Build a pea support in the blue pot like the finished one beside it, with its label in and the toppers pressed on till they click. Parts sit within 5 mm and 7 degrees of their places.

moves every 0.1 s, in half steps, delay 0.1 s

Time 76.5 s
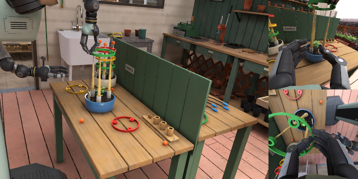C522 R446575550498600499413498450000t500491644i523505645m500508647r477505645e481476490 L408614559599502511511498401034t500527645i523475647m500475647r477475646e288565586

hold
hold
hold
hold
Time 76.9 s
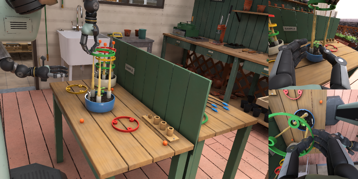C522 R446575550498600499413498450000t500491644i523505645m500507646r477505645e480475490 L408614559599502511511498401034t500527645i523475647m500475647r477475646e288565586

hold
R499498495
hold
hold
hold
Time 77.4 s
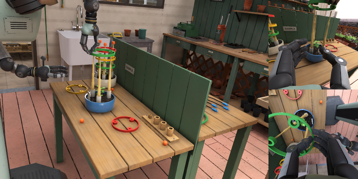C522 R446575550498600499413498450000t500491644i523505645m500507646r477505645e481475490 L408614559599502511511498401034t500527645i523475647m500475647r477475646e288565586

R499510497
R502520497
R502526497
R499530497
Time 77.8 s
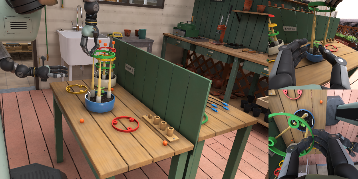C522 R447578550498600499413498450000t500491644i523505645m500507646r477505645e481476490 L408614559599502511511498401034t500527645i523475647m500475647r477475646e288565586

R498540496
R499550497
R499556497
R499556497
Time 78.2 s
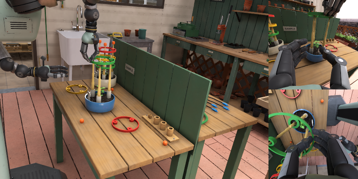C522 R447587550498600499413497450000t500491644i523505645m500507646r477505645e482482493 L408614559599502511511498401034t500527645i523475647m500475647r477475646e288565586

R499554497
R499552497
R498554496
R498556496500498500500e496530519
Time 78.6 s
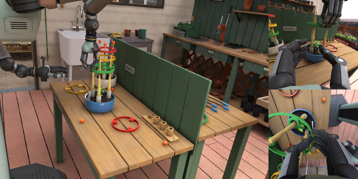C522 R446599550498600499413497450000t500491644i523505645m500507646r477505645e483490496 L408614559599502511511498401034t500527645i523475647m500475647r477475646e288565586

R499556497e497532517
R499554497
R499554497
R499554497
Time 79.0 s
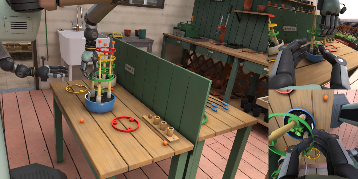C522 R446612549498600498414497449000t500491644i523505645m500507646r477505645e483498499 L408614559599502511511498401034t500527645i523475647m500475647r477475646e288565586

R499546497
R499536497
R499518497
R499504497
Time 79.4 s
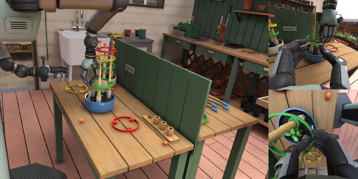C522 R446621549498600498414497449000t500491644i523505645m500507646r477505645e483505501 L408614559599502511511498401034t500527645i523475647m500475647r477475646e288565586

hold
hold
Rt500505498i500498499m500495498r500498499
Rt500501500i500499500m500499500r500499500
Rt500499500i500501500m500501500r500501500
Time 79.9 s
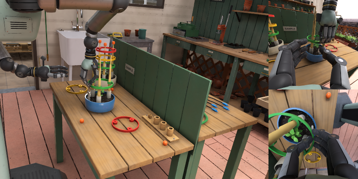C522 R446621549498600499414497449000t500491644i523505645m500507646r477505645e483506501 L408614559599502511511498401034t500527645i523475647m500475647r477475646e288565586

Ri500501500
Rt500499500i500501500m500501500r500501500
Ri500502500m500501500r500502500
Rt500495500i500505500m500505500r500505500
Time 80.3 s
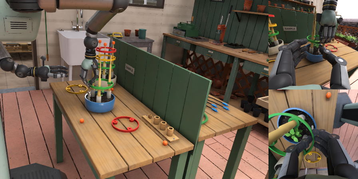C522 R446621549498600499414497449002t500489645i523506646m500509647r477506646e483506501 L408614559599502511511498401034t500527645i523475647m500475647r477475646e288565586

Rt500492499i500509500m500508499r500509500
Rt500493500i500509501m500507500r500508501
Rm500504500r500506501
hold
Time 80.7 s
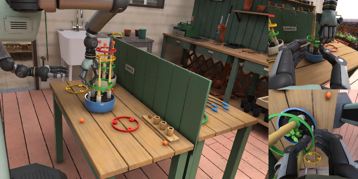C522 R446621549498600499414497449014t500484644i523513646m500515646r477513646e483506501 L408614559599502511511498401034t500527645i523475647m500475647r477475646e288565586

Rr500502500
R499488497 L500506507507508500500t500497500i500504500m500504500r500503500
R498470496 L500518523519520500500t500495500i500505500m500505500r500505500
R488464493 L500528539532534498500t500498500i500501500m500501500r500501500
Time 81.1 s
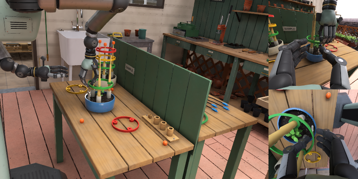C522 R446620549498600499414497449017t500482645i523516647m500517647r477516646e483505501 L408615560600501509509500400033t500526645i523476647m500476647r477476646e289565588

R474474485 L502532550544548496500t500496499i500502499m500502499r500502499
R469486477500502500500 L504532551550554498500t500499500i500502500m500501500r500501500
R472494474 L505530550553556497500t500498500i500502500
R484500460501502503500e507498485 L505528543555556498500t500494498i500503499m500503499r500503499
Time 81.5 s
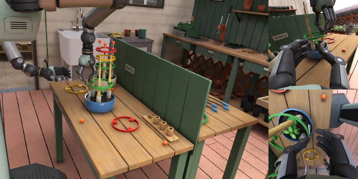C522 R442615547498600499414498450017t500482645i523516647m500517647r477517646e483502500 L409621569597501478478530407026t500523644i523479646m500479646r477479646e297558608

R503506441501504503500 L504524540557554499500t500488496i500506498m500506498r500506498
R521514422501506503500 L503522537557554499500t500500501i500501500m500500501r500499500
R535520411501506503500 L503520534555552498500t500504502i500498501m500498501r500499501
R545526410502506501500 L503520534557554499500
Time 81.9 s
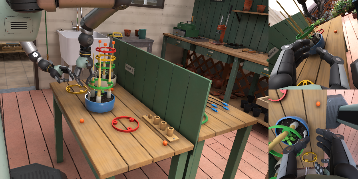C522 R442616536496600499412496452017t500482645i523516647m500517647r477517646e487502491 L409628578581516444447562442015t500516643i523483645m500483646r477482645e308548625

R553530415501506498500e525506415 L502518532557554499500
R558534418499508497500e523526404 L502518532558554497500
R560538424499512497500e517544394 L499518529558554497500e530490516
R555542428499512497500e510554394 L499518525557554499500e548492522
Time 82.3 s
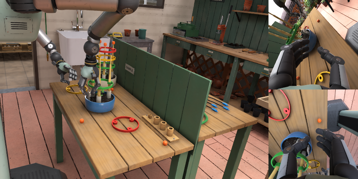C522 R453623517497600500410497457017t500482645i523516647m500517647r477517646e493506471 L409633586556542428437577496023t500521645i523480646m500480647r477480646e318541634

R548540431498510499500e501548405 L499518521557554499500
R538532444498508499500e496540421 L502516524558554497500
R526522457e495526443 L499518521557554499500
R513512475500502500500e496512467 L499516521557554499500
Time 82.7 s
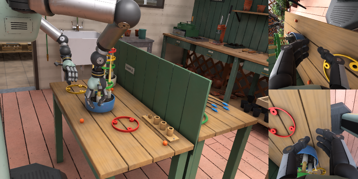C522 R464631503498600499407497464017t500482645i523516647m500517647r477517646e494516450 L408638592529570435448568551024t500521645i523480646m500480647r477480646e327539638

R504504489e497508486 L498518520557556499500
Re498504499 L499520518554556500500
L500520516554556500500
L500520512551552500500
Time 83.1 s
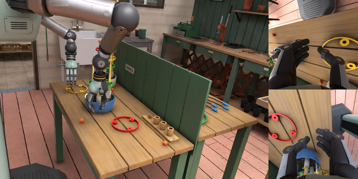C522 R466633500497600499406497465017t500482645i523516647m500517647r477517646e493518445 L407642598508592461479540590024t500522645i523480646m500480647r477480646e338541639

L499518509547548500500
L499514506538540502500
L497510501528528503500
L498506499518516501500
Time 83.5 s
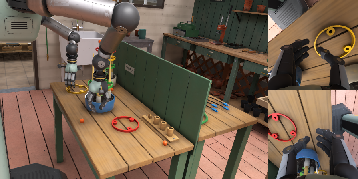C522 R466633500497600499406497465017t500482645i523516647m500517647r477517646e493518446 L407646601499600493515507599024t500522645i523480646m500480647r477480646e348546638

hold
hold
L499498497500500500500
hold
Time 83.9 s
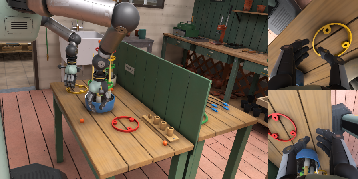C522 R466633500497600499406497465017t500482645i523516647m500517647r477517646e493518446 L407647602498600501522500598024t500522645i523480646m500480647r477480646e351548637

hold
L498516499t500498500i500501500m500502500r500501500
L498532499t500499500i500500501m500501500r500499500
L497538498t500495499i500502500m500502500r500501500
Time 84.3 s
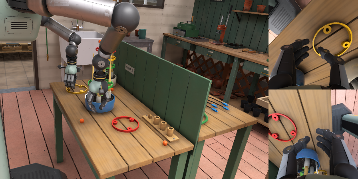C522 R466633500497600499406497465017t500482645i523516647m500517647r477517646e493518446 L407649602498600500522500597023t500521645i523480646m500480647r477480646e351548637

L498538499t500499500i500501500
L499536497t500499500m500501500r500499500
L499530497t500495498i500504499m500503499r500502499
L498516499t500499500i500502500m500501500r500501500
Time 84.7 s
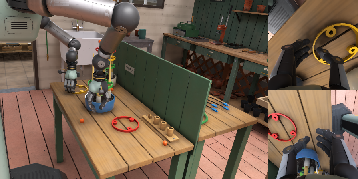C522 R466633500497600499406497465017t500482645i523516647m500517647r477517646e493518446 L407657601498600500522500597019t500519645i523481647m500482646r477481646e351552635

L498504499i500501500r500499500
Lt500495499i500502499m500502500r500502500
Lt500500501i500501500m500501500r500500501
Lt500497500i500504500m500504500r500504500
Lt500497501m500504501
Lt500496500i500504500m500504500r500505500
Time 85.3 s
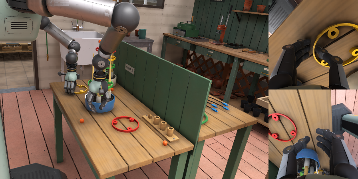C522 R466633500497600499406497465017t500482645i523516647m500517647r477517646e493518446 L407659601498600500522500598013t500516645i523485646m500485646r477482646e352553635

Lt500496500i500505500m500505500r500504500
Lt500495500m500505500r500504500
Li500505500m500505500r500504500
Lt500496500i500505500m500505500r500504500
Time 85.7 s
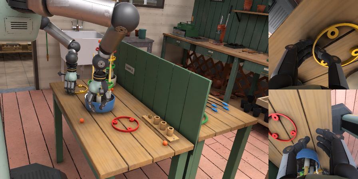C522 R466633500497600499406497465017t500482645i523516647m500517647r477517646e493518446 L407659601498600500522500598003t500511645i523490646m500490647r477487646e352553635

Lt500501500i500505500m500501500r500504500
Lt500501500r500504500
Lr500504500
Lt500499499i500501500m500502499r500499500
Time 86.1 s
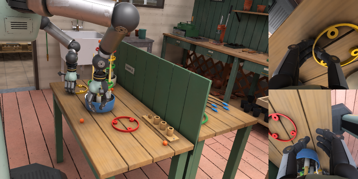C522 R466633500497600499406497465017t500482645i523516647m500517647r477517646e493518446 L407659601498600500522500598002t500511645i523495647m500491647r477492646e351553635

Lt500493497i500502499m500504498r500501499
Lt500489495i500505497m500507497r500503498
Lt500486494i500507497m500508497r500506498
hold
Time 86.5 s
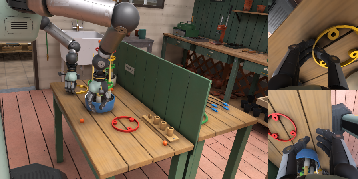C522 R466633500497600499406497465017t500482645i523516647m500517647r477517646e493518446 L407659601498600500522500598000t500509644i523496646m500492647r477493646e352553635

Lm500509497r500505498
hold
hold
L498478499
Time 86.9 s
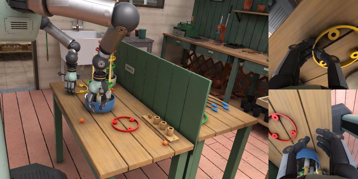C522 R466633500497600499406497465017t500482645i523516647m500517647r477517646e493518446 L407659601498600500522500598000t500508644i523497646m500492647r477494646e352553635

L500456500498500499500
L504430498496502495500
L509410493494502494500
L516396489491502495500
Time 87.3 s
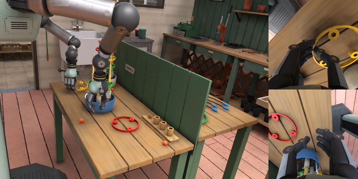C522 R466633500497600499406497465017t500482645i523516647m500517647r477517646e493518446 L408651601500600499523501597000t500508644i523497646m500492647r477494646e350549637

L524392484488504493500e504454521
L528394480489506491500e514442523
L532396477489508491500e521432524
L535398472488510493500e527430521
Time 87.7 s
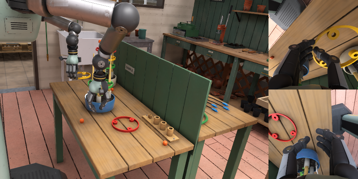C522 R466633500497600499406497465017t500482645i523516647m500517647r477517646e493518446 L413628598506599492525507596000t500508644i523497646m500492647r477494646e349538641

L535400470488510493500e526436515
L536400468489514491500e523442512
L535402465489516491500e527438509
L535406461489518491500e532444505
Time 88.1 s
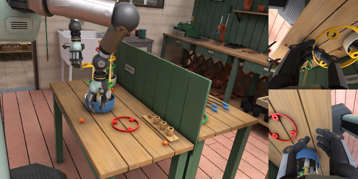C522 R466633500497600499406497465017t500482645i523516647m500517647r477517646e493518446 L421606592511598483534513593000t500508644i523497646m500492647r477494646e354524645

L538404455491520492500e538438502
L539408451492522493500e549432499
L539410447497524493500e559434491
L539416439500528496500e573434483
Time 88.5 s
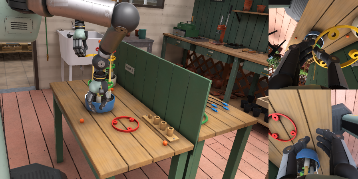C522 R466633500497600499406497465017t500482645i523516647m500517647r477517646e493518446 L429586583514596474548516586000t500508644i523497646m500492647r477494646e362510646

L541424429504532498500e591434473
L543442416510534499500e610418452
L542462406520536502500e629400426
L538492406526536507500e638400394
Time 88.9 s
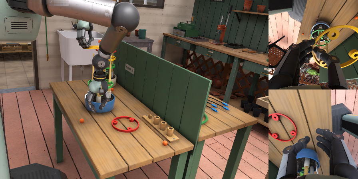C522 R466633500497600499406497465017t500482645i523516647m500517647r477517646e493518446 L439571568510596475566513574000t500508644i523497646m500492647r477494646e382494639

L532516416532532510500e634420375
L520526444526522507500e598454395
L507524474519512504500e555476432
L498516492511506502500e529486459
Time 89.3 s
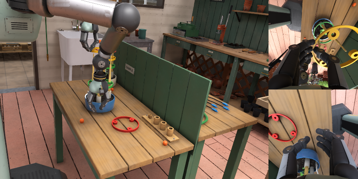C522 R466633500497600499406497465017t500482645i523516647m500517647r477517646e493518446 L446572552500600494581503559000t500508644i523497646m500492647r477494646e408477616

L496508500504504500500e513488475
R496498502 L497502501t500489495m500509496r500506497
L498500499
L499500497500500500500
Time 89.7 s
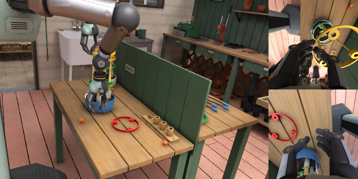C522 R466633500497600499406497465017t500482645i523516647m500517647r477517646e493518446 L446575551499600499583501556000t500508644i523497646m500492647r477494646e411474610

hold
L496498500
hold
hold
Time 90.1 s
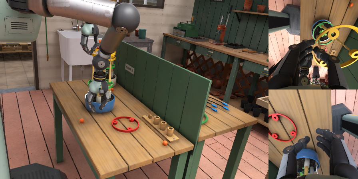C522 R466633500497600499406497465017t500482645i523516647m500517647r477517646e493518446 L446575551499600499583501556000t500509644i523497646m500493647r477494645e412474610

L497502501502502501500
L497504501501502503500
L498508499501502503500
L498512499501502503500
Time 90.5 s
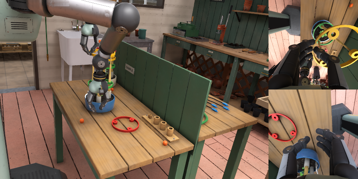C522 R466633500497600499406497465017t500482645i523516647m500517647r477517646e493518446 L446575551498600500583502555000t500509644i523497646m500493647r477494645e412474609

L496518500
L496524500
L496534500
L497544501
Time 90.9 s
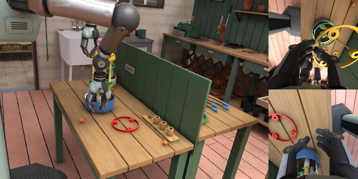C522 R466633500497600499406497465017t500482645i523516647m500517647r477517646e493518446 L446579551496600500584503554000t500509644i523497646m500493647r477494645e414477608

L497550501
L497552501
L497552501
L497552501
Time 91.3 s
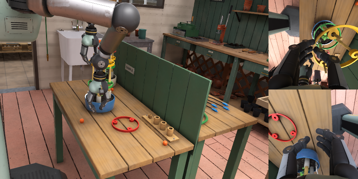C522 R466633500497600499406497465017t500482645i523516647m500517647r477517646e493518446 L446590551496600500584503554000t500509644i523497646m500493647r477494645e417484608

L497552501e514530492
L497550501
L496542500
L496532500
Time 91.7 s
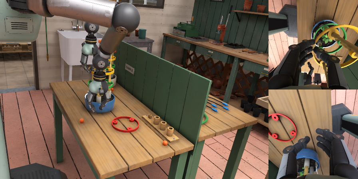C522 R466633500497600499406497465017t500482645i523516647m500517647r477517646e493518446 L446602551496600500584503554000t500509644i523497646m500493647r477494645e421491607

L497516501
hold
hold
L497498501
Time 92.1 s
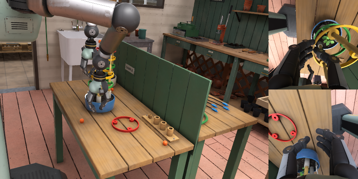C522 R466633500497600499406497465017t500482645i523516647m500517647r477517646e493518446 L446606551496600500584503554000t500509644i523497646m500493647r477494645e421494606

Lt500492496i500504498m500507497r500504498
Lt500497499i500501499m500502499r500501499
Lt500501500i500499500m500499500r500499500
hold
Lt500501500i500499500m500499500r500499500
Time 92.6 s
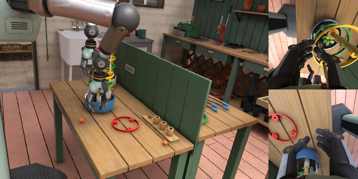C522 R466633500497600499406497465017t500482645i523516647m500517647r477517646e493518446 L446606551496600500584503554001t500510645i523495646m500491647r477493645e421494607

Lr500499500
Lt500503500i500497500m500497500r500497500
Lt500507500i500492500m500494500r500493501
Lt500508500i500489500m500493500r500492501
Lt500506500
Lt500503500r500496500
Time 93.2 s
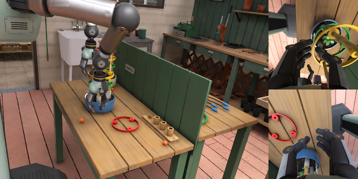C522 R466633500497600499406497465017t500482645i523516647m500517647r477517646e493518446 L446606551496600500584503554012t500516645i523488646m500486647r477487646e421494607

hold
R503500499t500498500i500502500m500502500r500502500 L497496501
R521512496497490501500t500497500i500504500m500503500r500503500 L496480500
R544528494496476502500t500497500m500503500 L492462498
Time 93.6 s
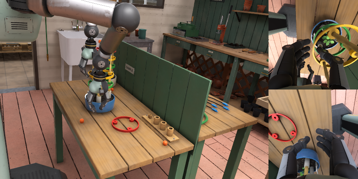C522 R466633500497600499406497465018t500481645i523517647m500517647r477517646e493518445 L446606551496600500584503554017t500518645i523483646m500483647r477484646e421494607

R566546491498462503500e498518496 L478466489
R578556491501452503500e496528495 L463480480
R576558494504448500500e496530500 L459490482
R570554505508448498500e494534499 L458492496501500498500
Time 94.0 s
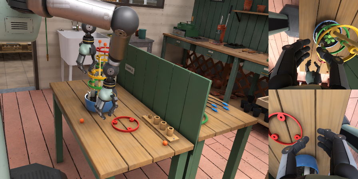C522 R480643498496600496418494442024t500479645i523520647m500520647r477520646e493522445 L442600548497600500584503554017t500518645i523483646m500483647r477483646e420491607

R551540505508458495500e495530501 L449496527
R533524503504472493500 L438498556500500496500
R514510504501486494500 L447506580
L466516599500498500500e432504571
